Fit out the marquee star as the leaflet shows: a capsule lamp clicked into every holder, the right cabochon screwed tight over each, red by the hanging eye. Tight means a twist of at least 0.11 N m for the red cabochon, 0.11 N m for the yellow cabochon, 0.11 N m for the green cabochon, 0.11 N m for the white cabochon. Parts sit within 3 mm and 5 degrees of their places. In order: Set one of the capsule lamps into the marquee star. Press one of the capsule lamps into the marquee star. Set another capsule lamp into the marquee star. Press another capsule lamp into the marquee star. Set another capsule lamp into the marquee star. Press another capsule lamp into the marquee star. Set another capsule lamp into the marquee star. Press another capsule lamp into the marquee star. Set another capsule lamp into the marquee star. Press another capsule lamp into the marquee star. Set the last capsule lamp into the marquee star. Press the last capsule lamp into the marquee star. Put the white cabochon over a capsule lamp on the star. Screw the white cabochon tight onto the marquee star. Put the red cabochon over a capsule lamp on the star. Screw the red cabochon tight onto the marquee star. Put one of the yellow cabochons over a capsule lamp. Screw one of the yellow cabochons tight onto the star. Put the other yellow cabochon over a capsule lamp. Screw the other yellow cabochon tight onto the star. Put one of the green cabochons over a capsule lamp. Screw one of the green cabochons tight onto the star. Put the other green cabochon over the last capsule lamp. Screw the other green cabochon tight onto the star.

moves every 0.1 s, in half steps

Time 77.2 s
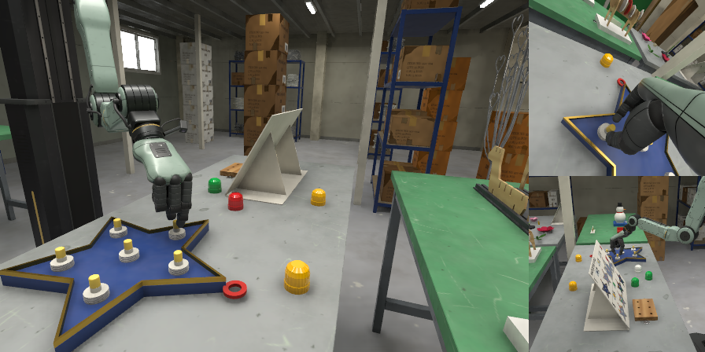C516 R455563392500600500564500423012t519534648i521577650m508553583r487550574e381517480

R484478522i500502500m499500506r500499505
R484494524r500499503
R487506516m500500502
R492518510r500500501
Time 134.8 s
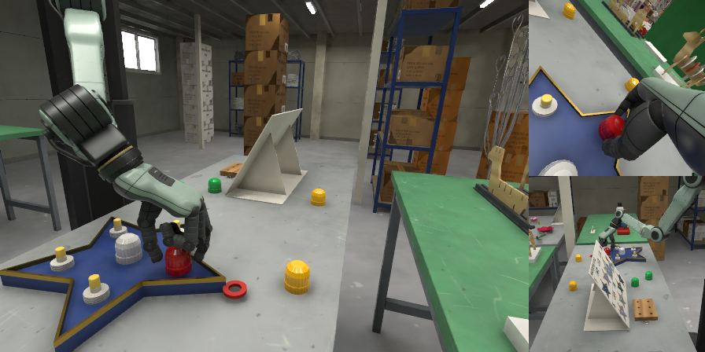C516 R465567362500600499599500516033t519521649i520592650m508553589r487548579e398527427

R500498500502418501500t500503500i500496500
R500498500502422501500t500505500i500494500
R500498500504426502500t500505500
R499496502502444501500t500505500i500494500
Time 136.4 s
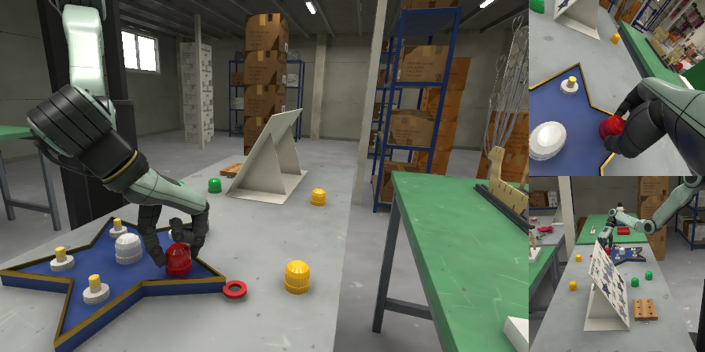C516 R465567362499600501588500547022t519528649i520584650m508553580r487549571e403518417

R500500500500584500500
R500500500498582499500t502512498m500501497r500501497
R500500500498578499500
R500500500498576499500
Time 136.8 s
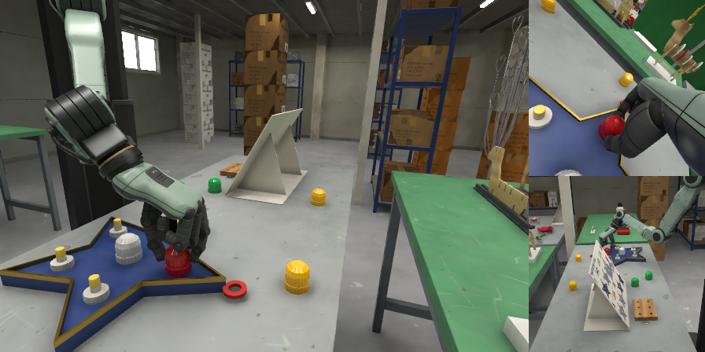C516 R465567361500600501599500486022t519527649i520584650m508554576r487550568e396530432

R500500500498574499500r499502499
R500500500500572500500
R500500500499570502500
R500500500497566501500
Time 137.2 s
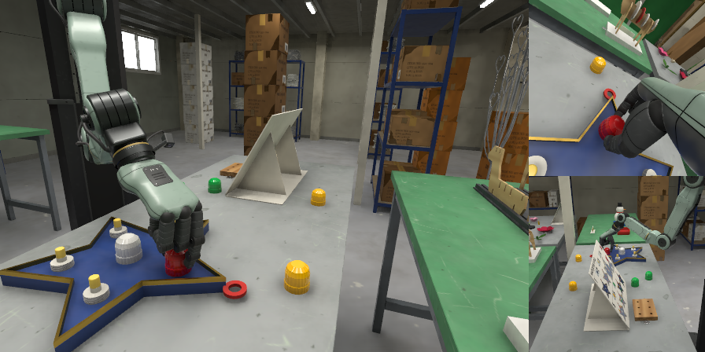C516 R465567361500600501577501436022t520527649i520584650m508554576r486552567e393535444

R500500500497564501500
R500500500499564502500
R500498500500566500500
R500500500500566500500
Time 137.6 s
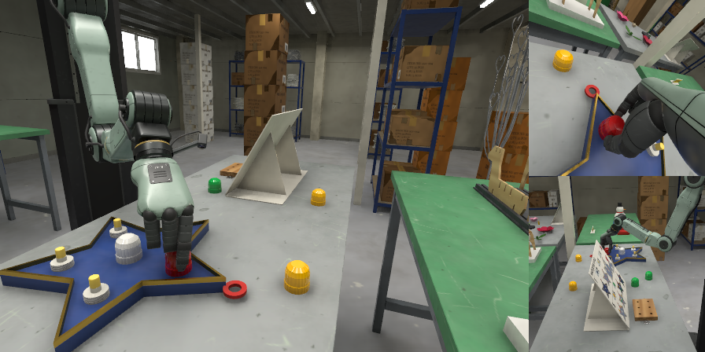C516 R465567361501600501536501407022t520527649i520584650m508554576r486552567e395537449

R500500500499564502500
R500498500499568502500
R500500500499570502500
R500500500499572502500
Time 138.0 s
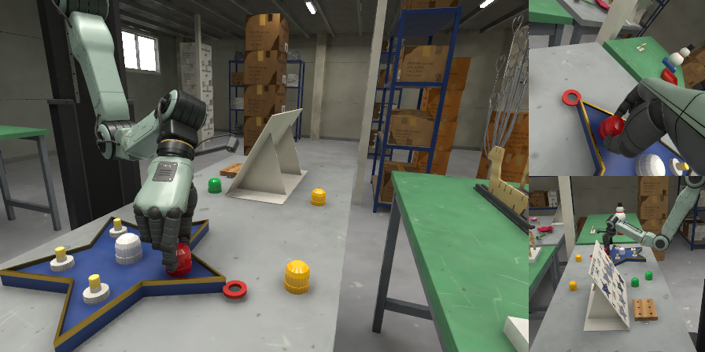C516 R464568361501600500484500401023t520527649i520583650m508554576r486552567e402534449

R500500500499576502500
R500500500502580501500
R500500500502582501500
R500500500501582503500
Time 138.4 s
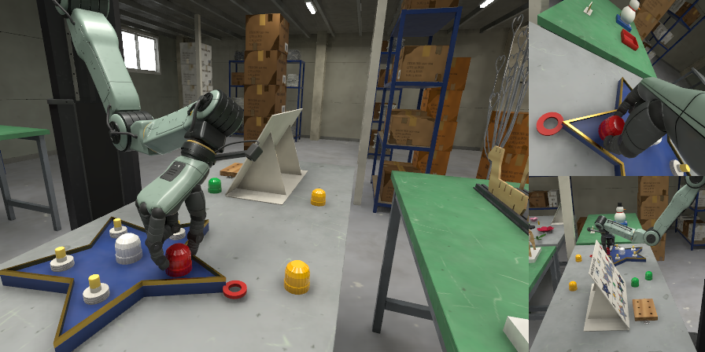C516 R464568361501600499430500429023t519527649i520583650m508554576r486552567e415527442

R500498500501570503500t501508499i500492499
R500498500502542501500t500502500i500498500
R500498500502512501500t500499500i500501500
R500500500502486501500
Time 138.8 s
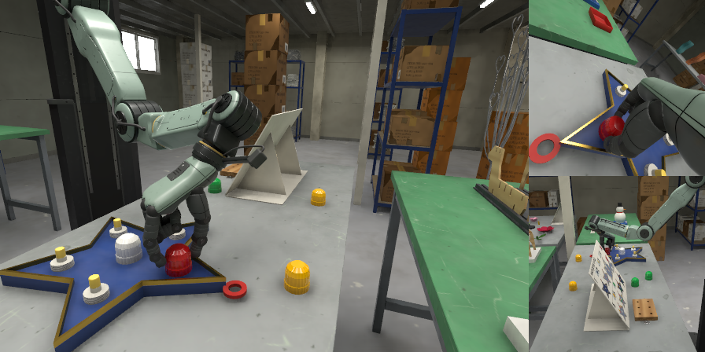C516 R465567361500600499415500448025t519525649i520585650m508554576r486552567e423520436

R499500502502464501500t501499500
R499500502502442501500i500501500
R500502500500424500500t500497500i500504500
R500502500501420498500t500494500i500507500m500499505r500498504
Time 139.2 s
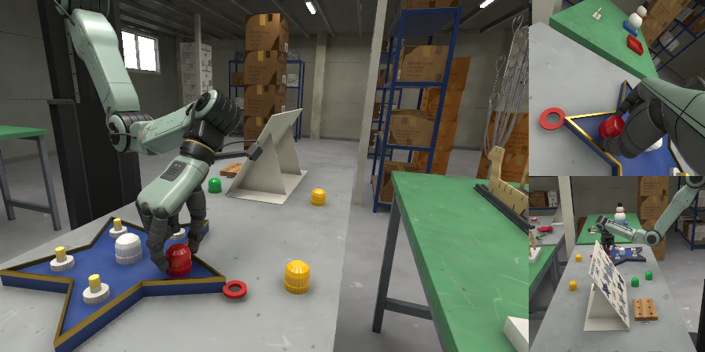C516 R465568361499600501449500414028t520524649i520588650m508554576r486552567e414528442

R499500502501420498500m500498508r501497508
R498500499499422497500t500497500i500503500m500498509r501497508
R500502500499426497500t500500499m500500507r500499507
R500500500499428497500t500501500m500501505r500499505
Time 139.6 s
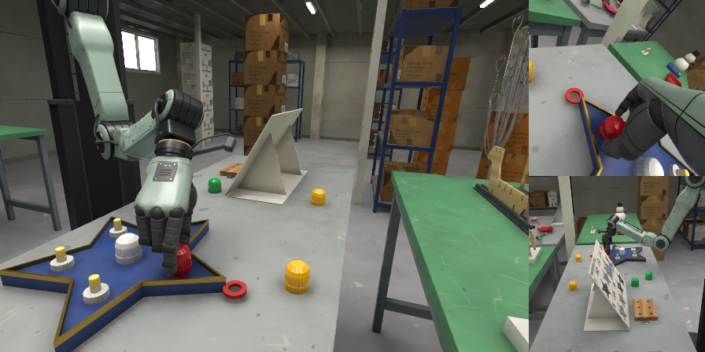C516 R465567361499600500505501400033t520520649i520592650m508552587r486549577e402535449

R500500500501430498500t500501500
R500500500501434498500m500500502r500500502
R500502500501436498500
R500502500501434498500m500500501
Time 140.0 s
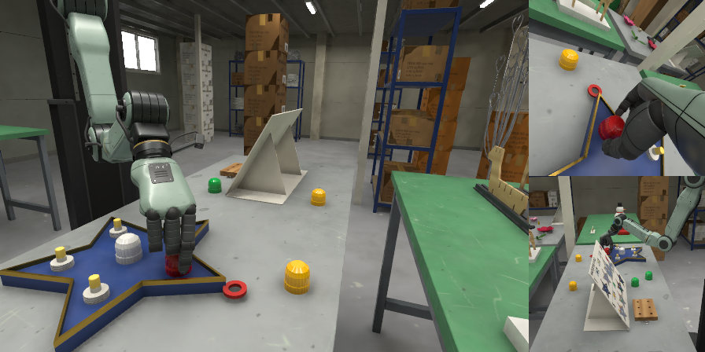C516 R465567362499600500554501416033t520521649i520592650m508552589r486548580e395537449

R500500500501434498500
R500500500501434498500
R501500498501434498500
R500500500503432497500
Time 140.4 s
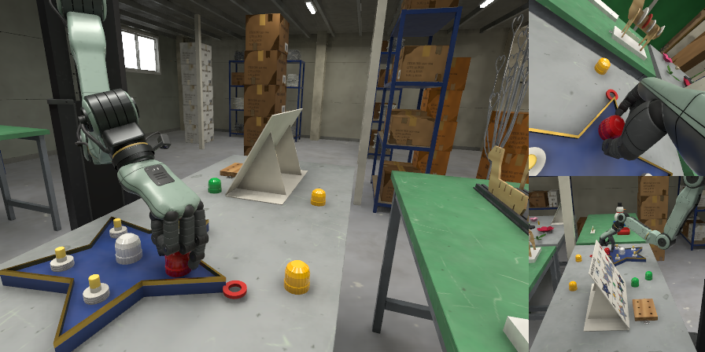C516 R465568362499600499588500453033t520521649i520592650m508552589r486549580e393535443

R500500500503430497500
R500500500503428499500
R500500500502426501500
R499500497502422501500
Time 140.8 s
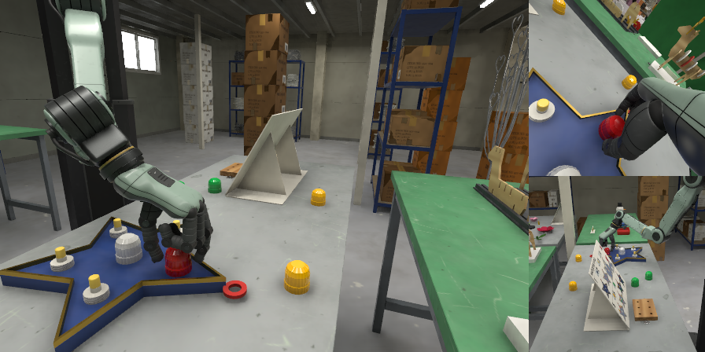C516 R465568362499600499600501508033t520521649i520592650m508552589r486549580e396529431

R498498499504418500500
R500498500504418500500t500503500i500497500
R500498500502424501500t500505500i500495500
R499496502502428501500t500505500i500494500
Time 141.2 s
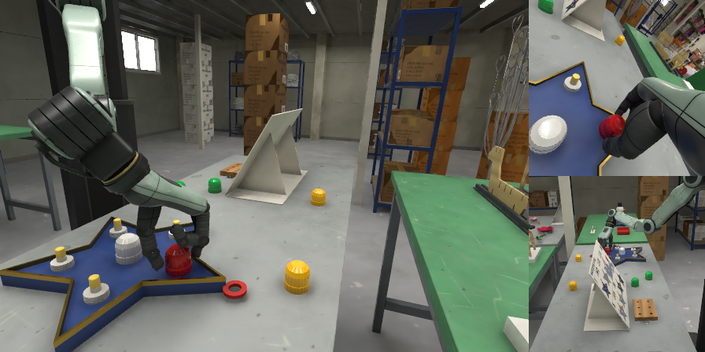C516 R465568361500600499577500564028t520524649i520589650m508552589r486549580e404517416

R501496503502444501500t500505500i500494500
R502498501502466501500t500504500i500494500
R500498500502484501500t500499500i500494500
Rt500504499i500496499
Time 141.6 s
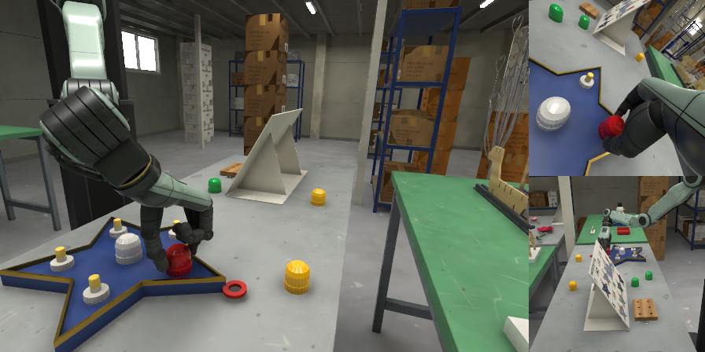C516 R465567362500600500560500580025t520525649i520585651m508552589r486549580e409508409

Rt500508498i501492498m500500497r500500497
R498500499500500500500t500513497i501488497m500500496r500500496
hold
Rt501512498i502488498m500500496r500500497
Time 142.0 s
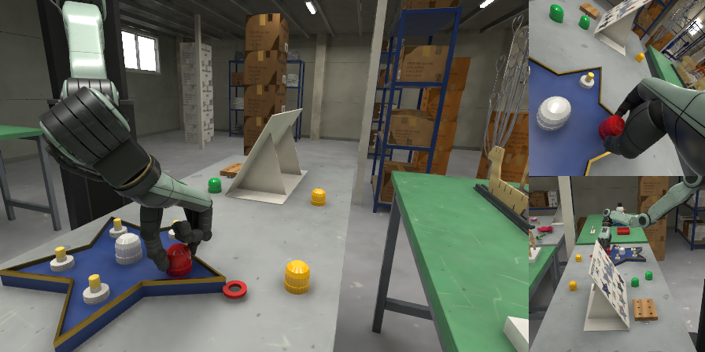C516 R465568362500600500560500580023t519527648i520584650m508553586r486549576e409508409

R500498500500502500500m500500496r500500497
R500498500500524500500m500500496r500500497
R500500500500554500500m500500496r500501497
R500498500500568500500i501488497m500500496r500501497
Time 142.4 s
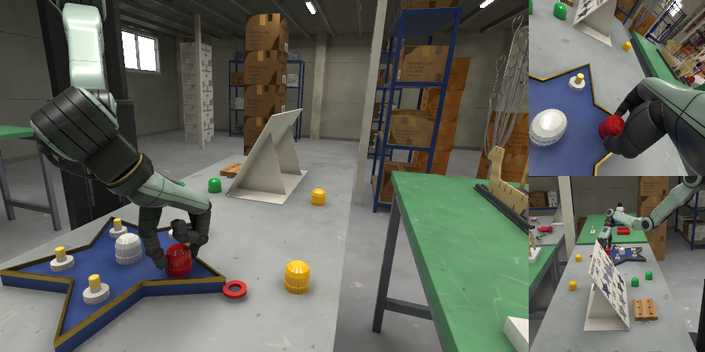C516 R465568361500600501579500561023t520527649i520585650m508553580r486549572e406514413

R499500502500576500500
R500500500498580499500m500500497r500501497
R500500500498580499500
R500500500500578500500m500501498r500501498
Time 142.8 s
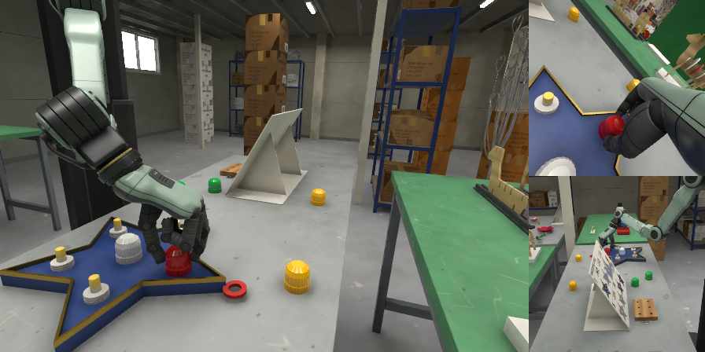C516 R465568361500600501600500505023t520527649i520584650m508553577r486550569e397527428

R500500500500576500500
R500500500498574499500m500501499r500501499
R499498502497570501500
R499498502497568501500
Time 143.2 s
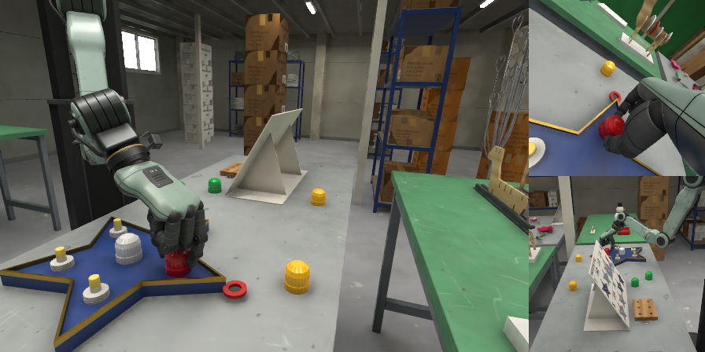C516 R465568361500600501587501451023t520527649i520585650m508554576r486551568e394534441

R500500500498568499500
R500500500500566500500
R500498500499566502500
R500500500499566502500
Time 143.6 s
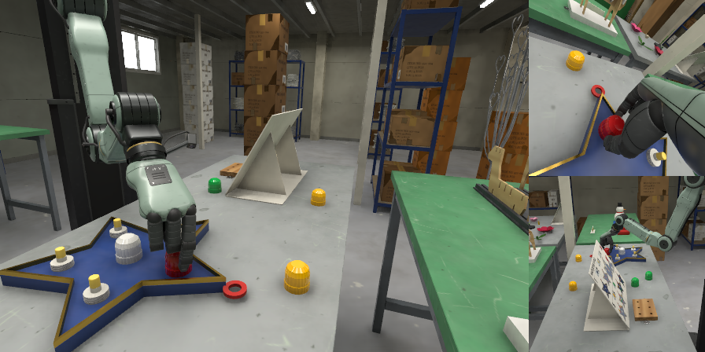C516 R465568361501600501551500414023t520527649i520584650m508554576r486551568e394537448

R500500500499566502500
R500498500499566502500
R500498500499566502500
R500500500499570502500
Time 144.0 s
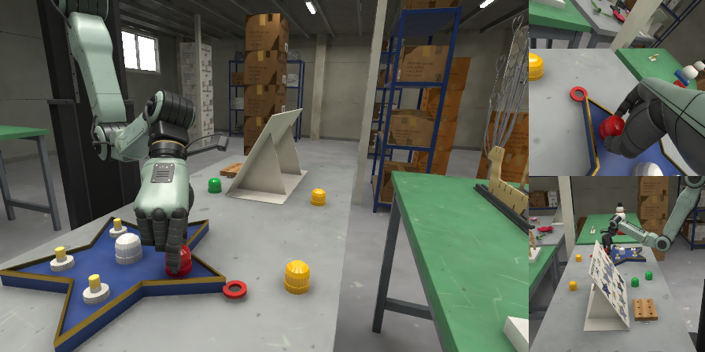C516 R465568361501600500502500400023t518527649i520584650m508554576r486551568e399536450

R500500500499574502500
R500498500501566503500
R502498501501552503500
R502500501499532502500t506512498
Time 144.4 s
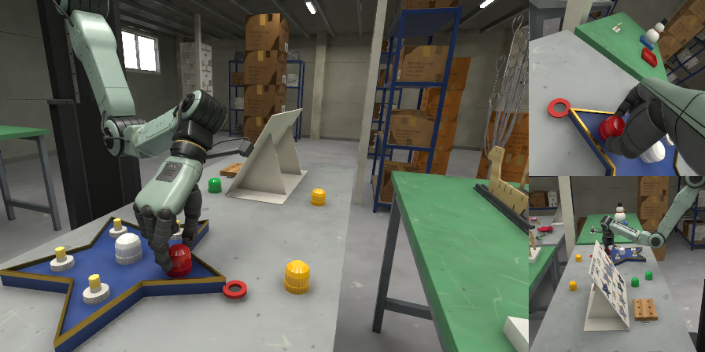C516 R465568361500600500458500409023t516527648i520583650m508554576r486551568e409531446

R500500500499512502500
hold
hold
Rt507512498
hold
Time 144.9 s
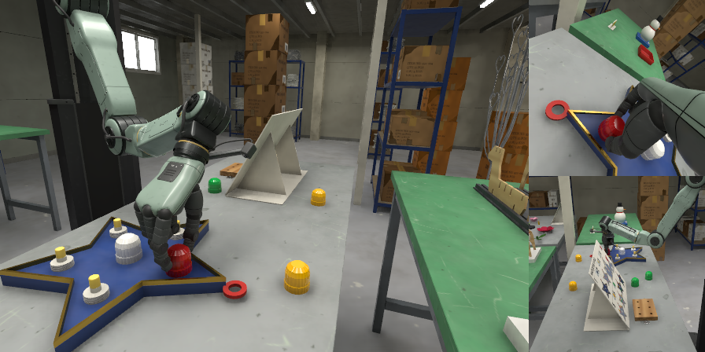C516 R464568361500600500456500410023t516527648i521583650m508554576r486551568e410530445

hold
R500502500
hold
Rt508512498i500490498
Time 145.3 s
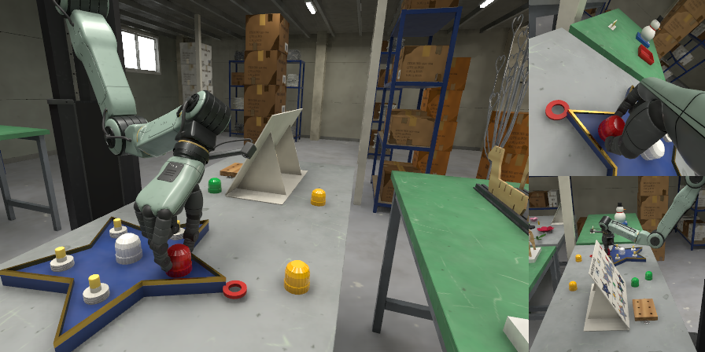C516 R464568361500600500456500410023t517527648i521583650m508554576r486551568e410530445

hold
hold
R502500501500514500500
R502500501500526500500
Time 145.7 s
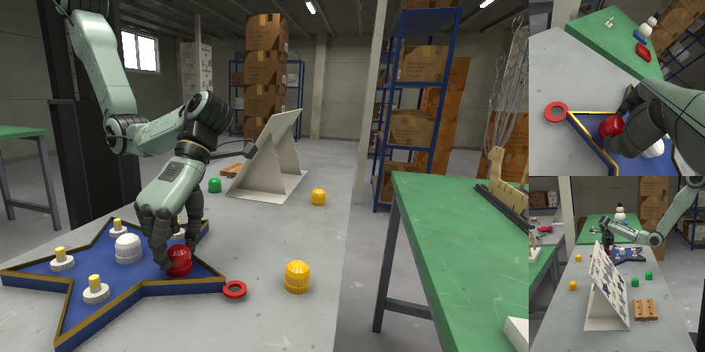C516 R465568361500600500450500413023t519527649i520584650m508554576r486551568e411530444

R500502500500528500500
R500500500500522500500
R500500500502512501500
R500500500502506501500
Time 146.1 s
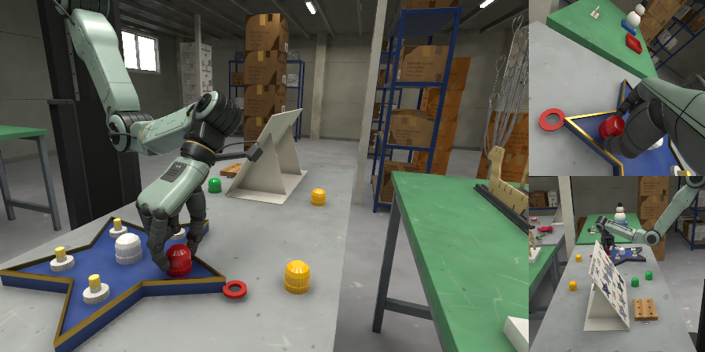C516 R465568361500600500440500420023t518527648i520584650m508554576r486551568e414527442

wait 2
R499498502t504506499i500495499
R499494502t500499500i500499500
R500480500i500501500
R503460503500500500500t500499500
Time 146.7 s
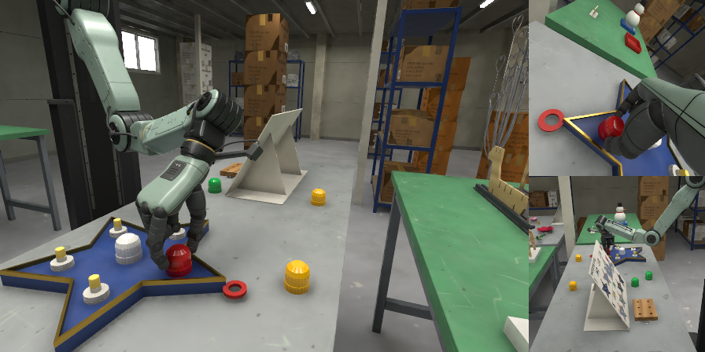C516 R465566361500600500440500420025t518525649i520585650m508554576r486551568e415527442

R518446514500490500500
R537444526500478500500t500499500i500501500
R558462544500464500500t501495500i500505500m500499505r500498505
R575482555500452500500t501492500i500509500m500498509r500499506
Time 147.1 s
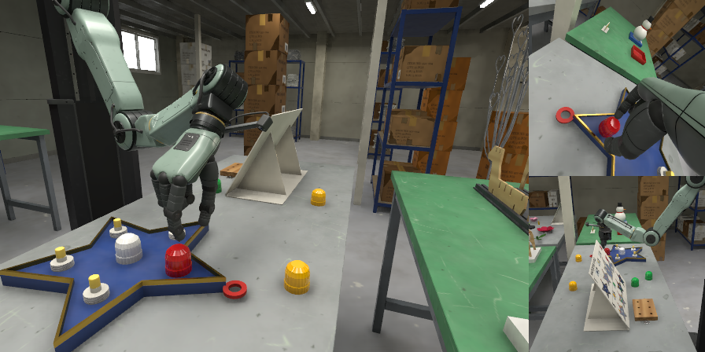C516 R472555367500600500454500411027t518524649i520587650m508554577r486551569e417527444

R576494558500446500500t501492500i499509500m500499510r500499506
R571498553501444498500i500506500m500500507r500499506
R566500549501444498500m500500505r500499506
R561500545501444498500m500500503r500499505
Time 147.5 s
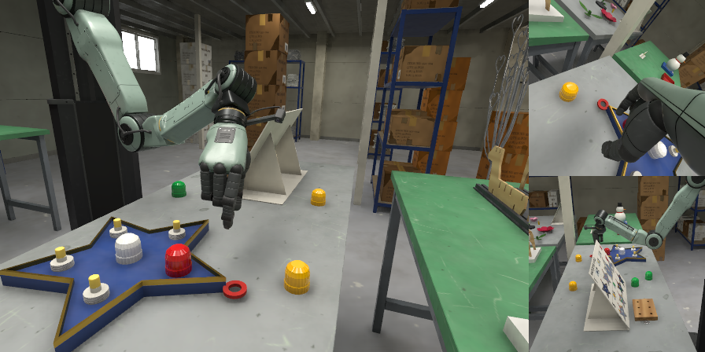C516 R488554380499600500495500400038t519517649i520596650m508552587r486549577e417529451

R558500544501444498500
R555500545501444498500
R552502546501444498500m500500501
R551500545501444498500
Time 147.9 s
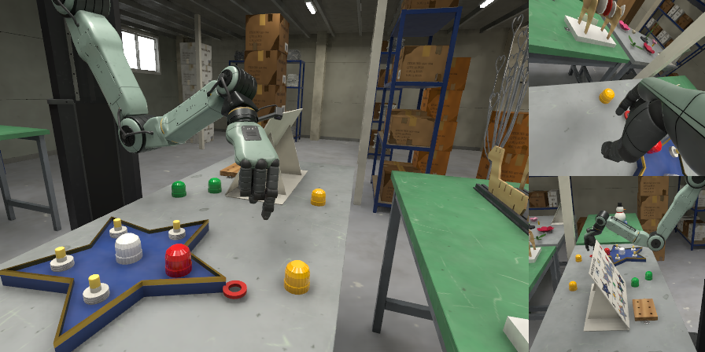C516 R501554390499600500537500407039t519516648i520596650m508552589r486549580e416531454

R549500544501442498500
R546502545501444498500
R544502546503444499500
R543502548503444499500
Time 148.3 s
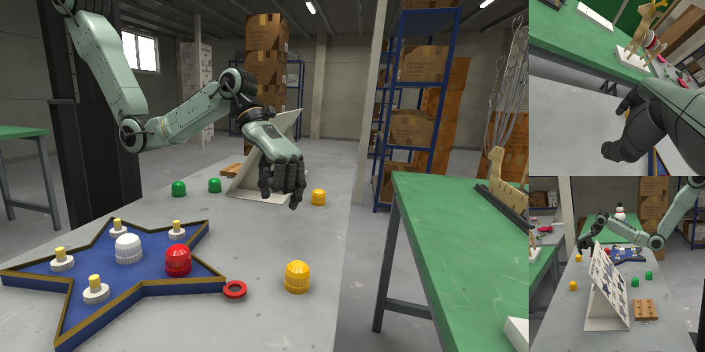C516 R511554401499600500573501432039t519516648i520596650m508552590r486549580e416530454

R540500549501444498500
R539500551502444496500
R539500553503444497500
R536500554503444499500
